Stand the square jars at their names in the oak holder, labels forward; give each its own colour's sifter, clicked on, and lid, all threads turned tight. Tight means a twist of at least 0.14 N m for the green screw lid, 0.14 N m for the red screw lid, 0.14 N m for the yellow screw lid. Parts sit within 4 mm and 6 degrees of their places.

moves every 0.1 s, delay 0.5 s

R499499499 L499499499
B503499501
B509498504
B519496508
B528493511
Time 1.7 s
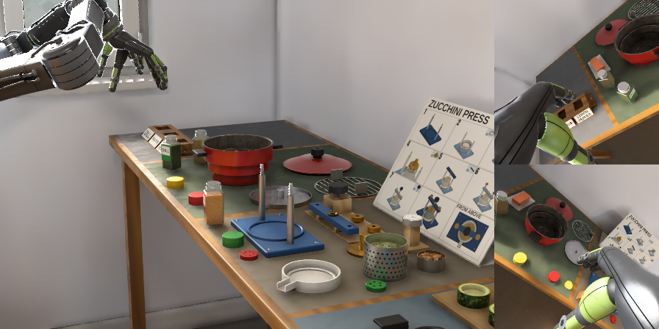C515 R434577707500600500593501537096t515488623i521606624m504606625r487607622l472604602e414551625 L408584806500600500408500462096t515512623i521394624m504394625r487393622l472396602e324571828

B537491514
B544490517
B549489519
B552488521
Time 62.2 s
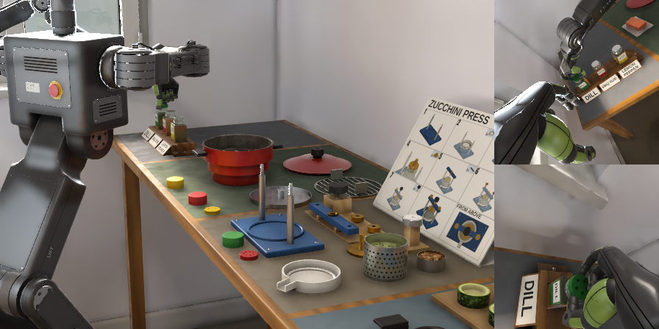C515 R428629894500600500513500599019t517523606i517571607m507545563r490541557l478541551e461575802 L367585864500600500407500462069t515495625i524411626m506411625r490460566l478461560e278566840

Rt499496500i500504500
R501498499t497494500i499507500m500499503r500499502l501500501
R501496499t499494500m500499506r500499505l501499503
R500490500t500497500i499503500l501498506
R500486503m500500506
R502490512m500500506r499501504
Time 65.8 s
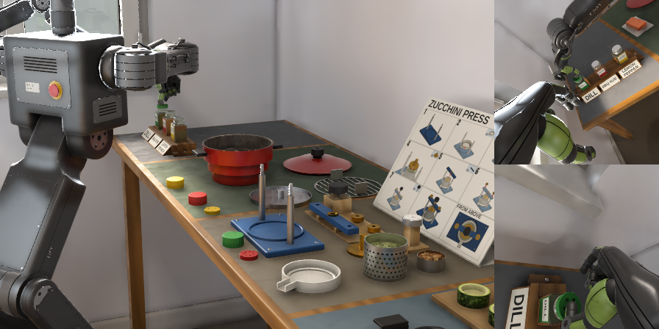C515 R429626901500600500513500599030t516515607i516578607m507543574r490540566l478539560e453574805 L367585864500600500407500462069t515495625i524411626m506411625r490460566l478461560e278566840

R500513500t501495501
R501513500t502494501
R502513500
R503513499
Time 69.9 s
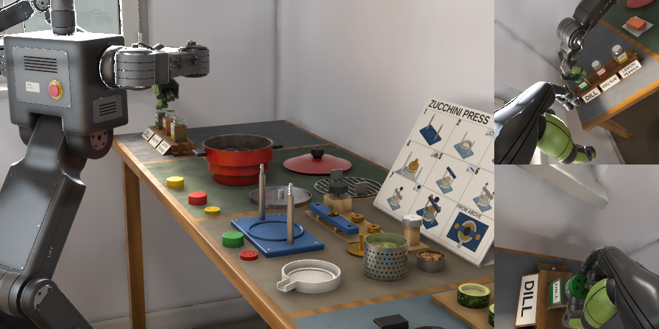C515 R428629894500600500513500599020t517523606i517571606m507544571r490540564l479539558e461575802 L368585864500600500407500462069t515495625i524411626m506411625r490460566l478461560e278566840

R500503498
R500506498m500500497r500501498l500501498
R501505499
hold
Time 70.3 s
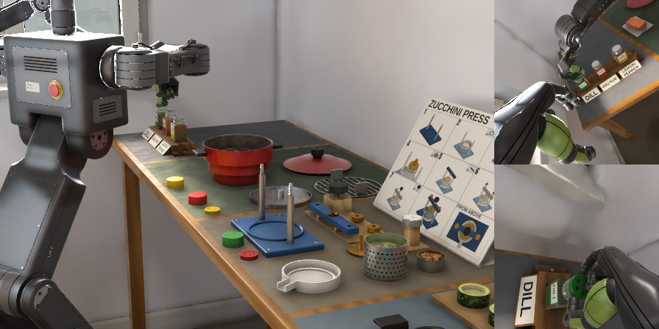C515 R428627894500600500513500599019t516523606i517571607m507544568r490540561l479540555e462574802 L368585864500600500407500462069t515495625i524411626m506411625r490460566l478461560e278566840

R500500498t500506498m500501499r500501499l500501499
R500499498
hold
hold
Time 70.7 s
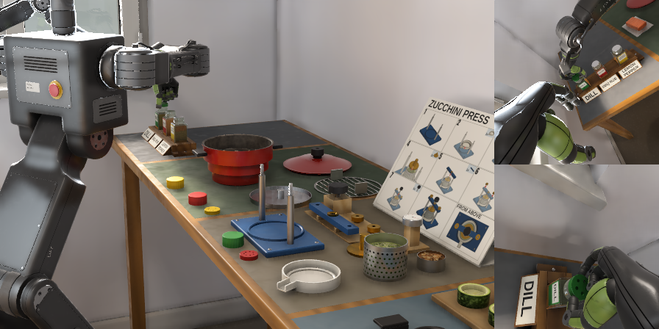C515 R428629894500600500513500599019t517523607i517571607m507544565r490541558l479540553e461575802 L368585864500600500407500462069t515495625i524411626m506411625r490460566l478461560e278566840

Rt500505499i500495499r500501499
R500497498t500502500i500498500r500501500
Rt500499500i500501500r500499500
Rt500497500i500503500r500499500
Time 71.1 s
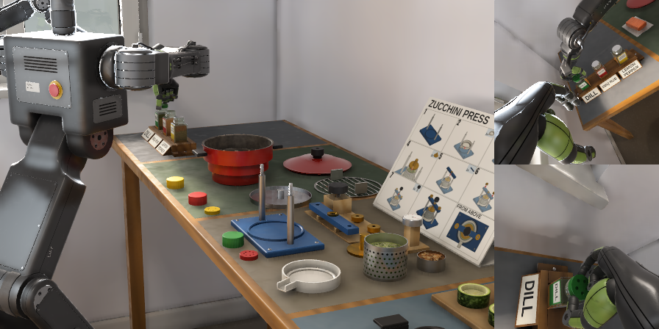C515 R428629894500600500513500599019t517523606i517571607m507544563r490542556l478542551e461575802 L368585864500600500407500462069t515495625i524411626m506411625r490460566l478461560e278566840

R501498499t499495500i500505499
R501496499t498493500i499507499m500499505r500499504l500498504
R500490500t499495500i499505499m500498507l500499503
R500486503i499502500m500499509r500499508l501498506
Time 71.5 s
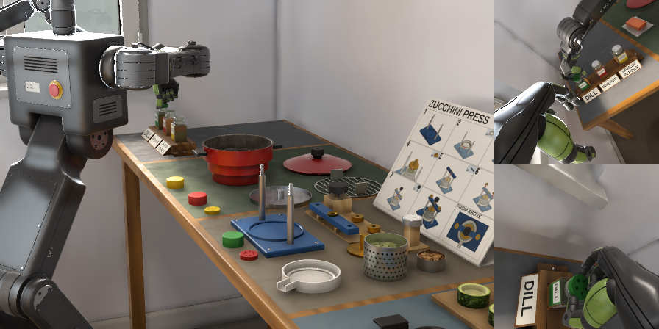C515 R428629894500600500513500599020t517523607i517571608m507545563r490543556l478542551e461575802 L368585864500600500407500462069t515495625i524411626m506411625r490460566l478461560e278566840

R502490512
R503496519m500501504l500500503
R502500513m500501503r500500502l500500502
R501501504l500500502
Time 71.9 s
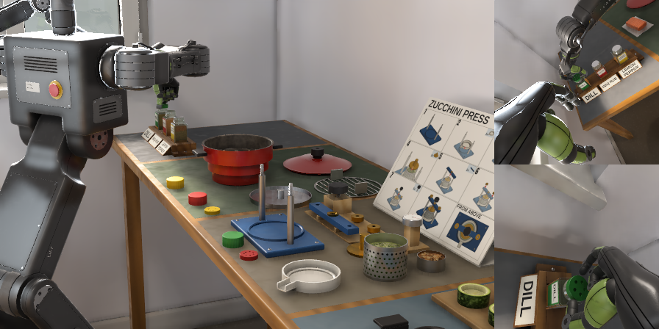C515 R428628895500600500513500599028t516517607i516577607m507544565r490541558l478540553e461575802 L368585864500600500407500462069t515495625i524411626m506411625r490460566l478461560e278566840

R501502499r500500501
R501502497
R501501497
R501501498
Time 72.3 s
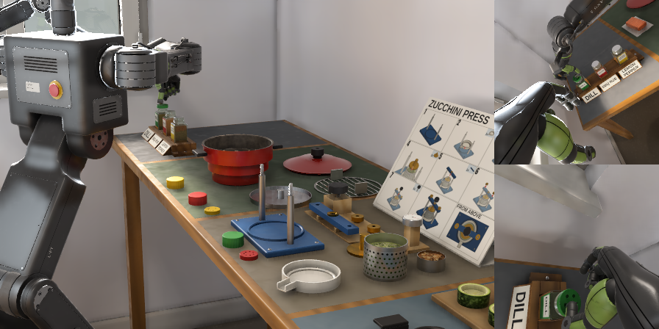C515 R429625901500600500513500599030t516516607i516578607m507543573r490540565l478540557e456573804 L368585864500600500407500462069t515495625i524411626m506411625r490460566l478461560e278566840

hold
hold
R501503498
R501506498
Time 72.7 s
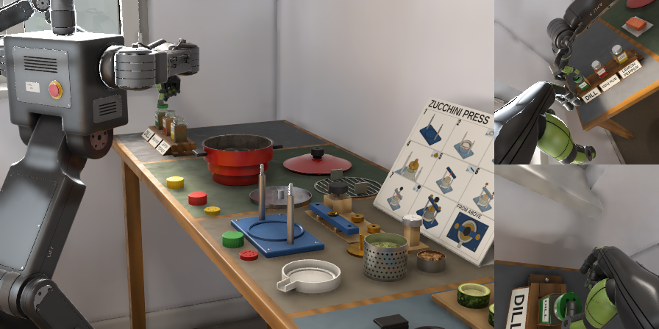C515 R429626901500600500513500599030t516516607i516578607m507544574r490540566l478539559e454574805 L368585864500600500407500462069t515495625i524411626m506411625r490460566l478461560e278566840

R500510497
R501514497
R501514498t501498501
R502512499
R502504500
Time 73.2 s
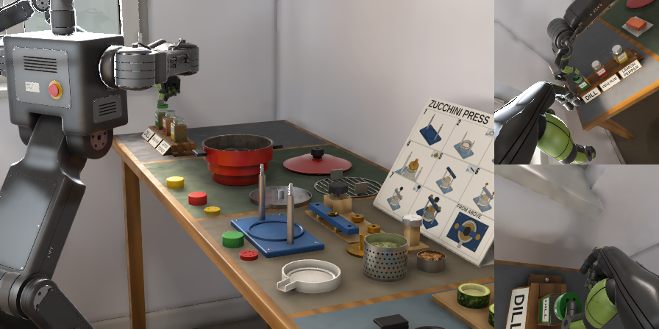C515 R429626901500600500513500599030t516516607i516578607m507544574r490540566l478539559e454574805 L367585864500600500407500462069t515495625i524411626m506411625r490460566l478461560e278566840

R502497500t501496501
R501498500t501496501
R500502498
Rt500499500
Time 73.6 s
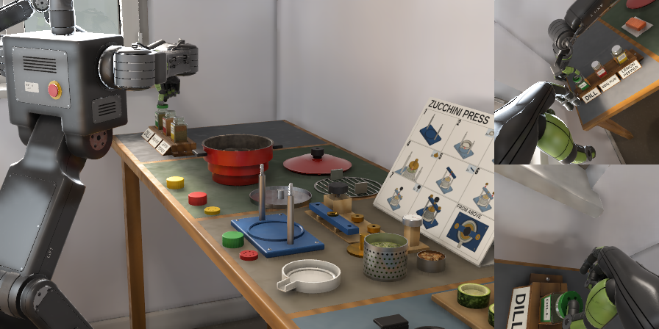C515 R429626901500600500513500599028t515518606i516578607m507544574r490540566l478539559e453574805 L367585864500600500407500462069t515495625i524411626m506411625r490460566l478461560e278566840

hold
Rt500499500
hold
hold
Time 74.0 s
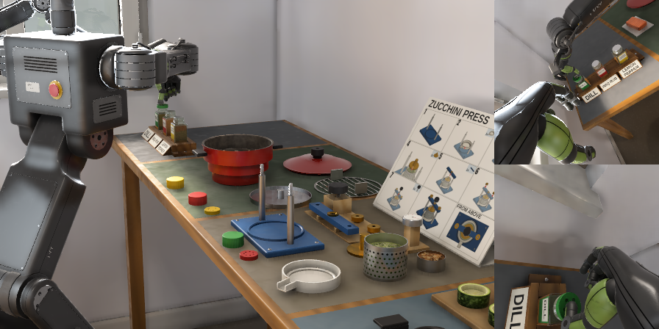C515 R429626901500600499513501599031t516515607i516578607m507544574r490540566l478539559e453574805 L368585865500600500407500462069t515495625i524411626m506411625r490460566l478461560e278566840

R501504498
R501506498
R501510497
R500513497
R501514496
